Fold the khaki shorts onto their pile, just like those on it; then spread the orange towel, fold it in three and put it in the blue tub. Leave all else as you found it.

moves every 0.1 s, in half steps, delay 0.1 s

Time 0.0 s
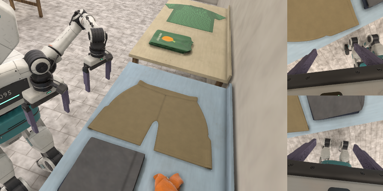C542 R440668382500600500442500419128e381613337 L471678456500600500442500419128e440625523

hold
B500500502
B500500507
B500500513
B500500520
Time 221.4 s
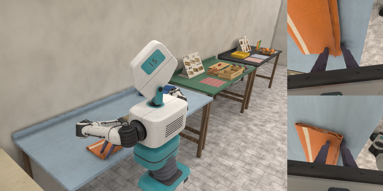C525 R475773629456589489572528436039e567691673 L440773590456589489571528436039e422693544

R489510508 L488510505502500501494
R490508506501500503494 L487512507
R489510508 L488510505503500504494
R493508505502500501494
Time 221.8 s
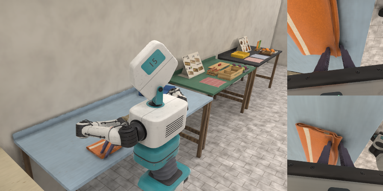C525 R474773630455589489572529436027e567691673 L439773591456589490571528436028e422693544

L492508503502500501494
R495506502500502500494
L494508499501500503494
R498506499500500500494
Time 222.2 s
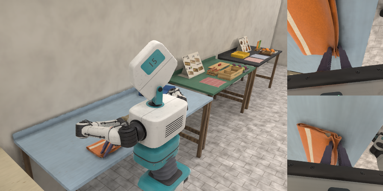C525 R473774631455589490571529436018e566691673 L439774592455589490571529436017e421693544

L496506498500500500494
hold
L499506497498500499496
R500506500498500499494
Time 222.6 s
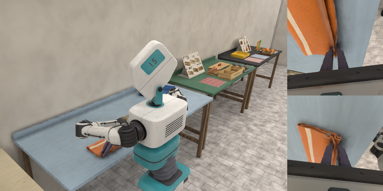C525 R473774631455589491571530436016e566692673 L438774592455589491571530436011e421693544

L499506497498500499497
hold
hold
R503490499 L502492496
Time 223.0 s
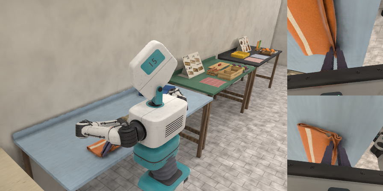C525 R473774631454588490571530436015e566692673 L438774592455589491571530436010e421693544

R505474498 L504474496496500498497
R505452498497500496500e506470505 L504454497
R504436500497500496500e506460505 L504436497497500496500e490452502
R504430500 L504430497e493434505
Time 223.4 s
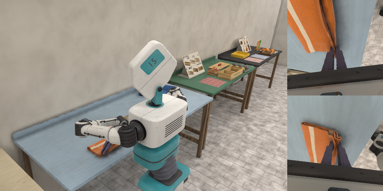C525 R474764631456589489571527436015e568686674 L439764591456589490571527435008e420687544

R502432501499500497500 L500432500498500499497e496426507
R497434505500504500500 L496434504499502502500
R493434510502506501500 L488434510501506503500e499442497
R487434513504506502500 L483434516503506504500e500440496
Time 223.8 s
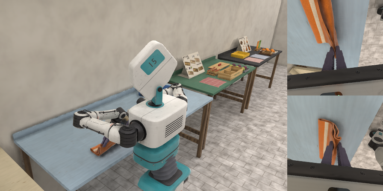C525 R473749632456589490570527434015e569680674 L438749593456589491570528434007e419673544

R483434516504508504500 L477434520503506504500e502434492
R482436518504508504500 L472436524503506504500e503442490
R482438518504508504500 L469438527503508504500e503456490
R481440515505508503500 L466440528504508504500
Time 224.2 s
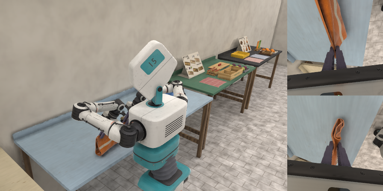C525 R470735635453588495565532431015e568674674 L433735598453588496565531431007e420661542

R481442511505508503500 L467442526504508504500
R485446504505514503500 L467446526504512504500
R488448501507520504500 L467448526506518505500
R486450497509522504500 L467450526509522504500
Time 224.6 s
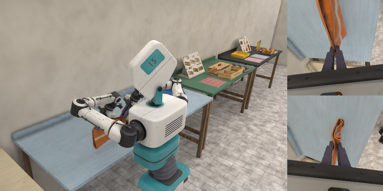C525 R466723636450587504557536426015e563669674 L425723604451587503558535426007e419655538

R482450495509522504500 L465450525511524505500
R479452492510524503500e446460491 L463452524511526505500
R476452490510524503500e438454485 L463452524509526504500
R475454487510524503500e435454478 L461454525509526504500
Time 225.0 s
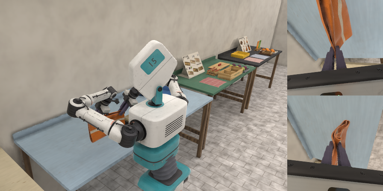C525 R462712635450585519542543420015e551660672 L418712609451585519542542420007e416652530

R474454485509524504500 L458454526509524504500
R471456483509524504500 L457456523509524504500
R470458480509524504500 L455458522511526505500
R469460478509524504500 L453460523512526504500
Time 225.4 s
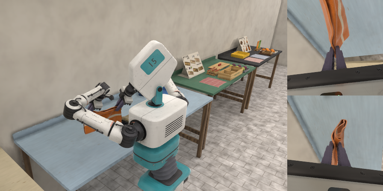C525 R456703632452582532528548417015e537651665 L409703614453582532528548417007e414652521

R468460475510524503500 L453462523510524503500
R467462472510524503500 L453462523509524504500
R468466470509524504500 L452466520509524504500
R475474474509520504504e456460444 L461472516509520504500
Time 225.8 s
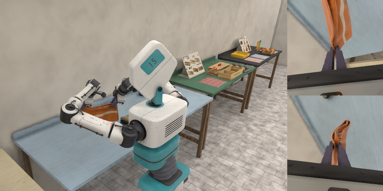C525 R449695626458578546511554417015e522643653 L399695619458579545511554417007e412654515

R483482480505512503500e477456453 L471480512507514504500
R492490489502506501500e493472474 L485490508504508502500
hold
hold
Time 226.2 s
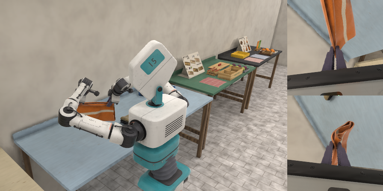C525 R446691622461576552502557418015e519637647 L394691621462576552503557418007e412655513

R500500500
hold
hold
L500500500
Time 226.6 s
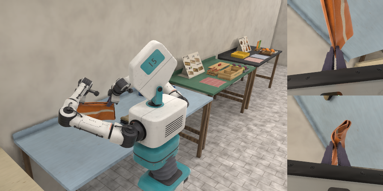C525 R446691622461576552502557418015e519637647 L393691621461576552503557418007e412655513

hold
hold
hold
hold
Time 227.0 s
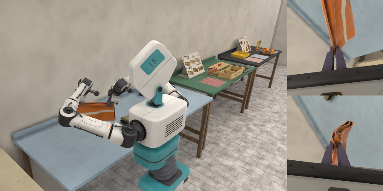C525 R446691622461576552503557418015e519637647 L393691621461576552503557418007e412655513

hold
hold
hold
hold
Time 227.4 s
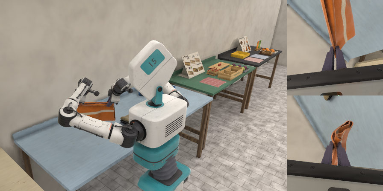C525 R446691622461576552503557418015e519637647 L394691621461576552503557418007e412655513

hold
hold
hold
hold
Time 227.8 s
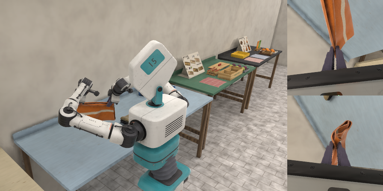C525 R446691622461576552503557418015e519637647 L394691621461576552503557418007e412655513

hold
hold
hold
hold
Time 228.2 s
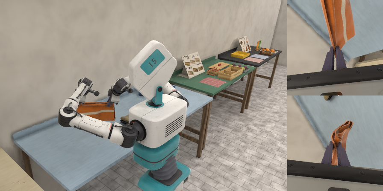C525 R446691622461576552503557418015e519637647 L394691621461576552503557418007e412655513

hold
hold
hold
hold
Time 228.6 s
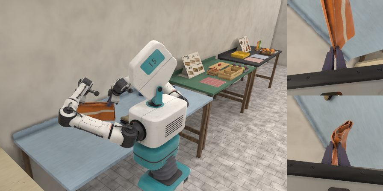C525 R446691622461576552503557418015e519637647 L394691621461576552503557418007e412655513

hold
hold
hold
B501500499
B501500495
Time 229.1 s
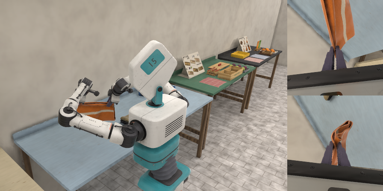C525 R446691623461576552502557418015e519637647 L394691621461576552503557418007e412655513

B500500488
B499500481
B500500474
R502500501 B500500468
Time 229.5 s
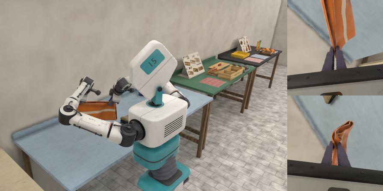C525 R451691628464576554497557418014e524637647 L399691630465576554497557418007e410655520

R501500503 B500500462
L501500503 B500500456
B500500450
B500500445
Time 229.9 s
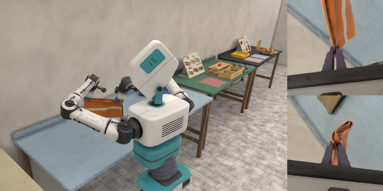C525 R462691638471576558487557419014e539637648 L411691646472576558487557419007e408655537

R502500501 B500500440
R503500499502500501504 B500500435
L502500501 B500500431
B500500428
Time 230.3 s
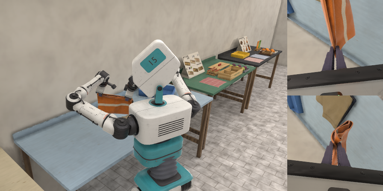C525 R486691652484575564469558424013e559637645 L437691671485576563470557424007e410655561

R502500501498502499504 B500500425
R502500501498502499504 B500500422
L500498500502502501500 B500500420
R501498498501500498504 B500500418
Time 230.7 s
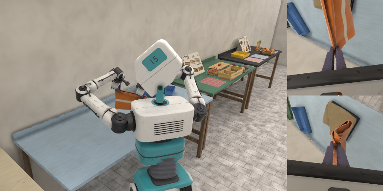C525 R513691660501576565451557434010e583637636 L471691691501576565452557434007e418655590

R501498498 B500500417
B500500417
L499500502 B500500417
B500500417
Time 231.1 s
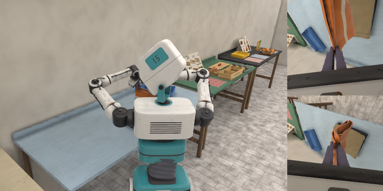C525 R544691662517576563437557448010e605637621 L511691702518576562437557448007e434655618

B500500418
B500500420
B500500423
B500500426
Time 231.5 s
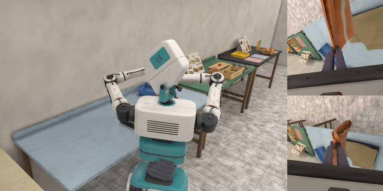C525 R573691656532576557426557465010e622637601 L550691703532576556426557465007e455655641

B500500429
B500500432
B500500436
B500500441
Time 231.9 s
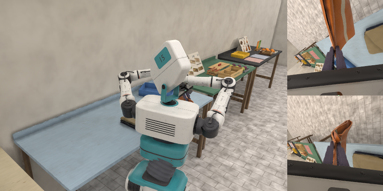C525 R595691646543576549420557481010e632637581 L582691696543576548420557481007e478655655

B500500446
L497500501 B500500452
R498500499 B500500458
B500500463
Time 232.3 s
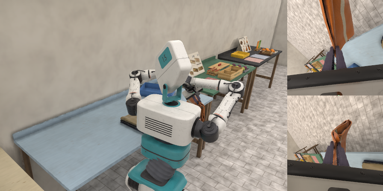C525 R607691637549576543419557491010e637637566 L602691689549576543419557491007e495655662

R498498499500500500500 B500500469
R500498500 L499500502 B500500476
B500500483
R497500501 L496500503500498500500 B500500489
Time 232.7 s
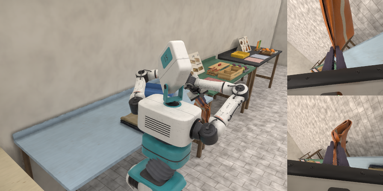C525 R614691631552576539418557497010e639637558 L613691683552576539418557498007e504655665

hold
L499498502 B503500499
B509500500
B515500500
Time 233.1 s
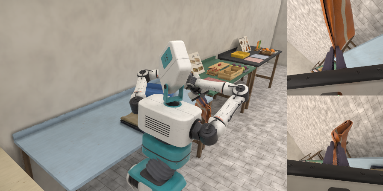C525 R616691632552576539418557498010e640637559 L615691684552576539418557498007e506655667

B521500500
B527500500
B533500500
B539500500
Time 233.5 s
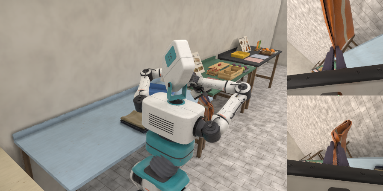C525 R623691640552576539418557498010e647637567 L622691693552576539418557498007e514655675

B544500500
B548500500
B552500500
B557500500
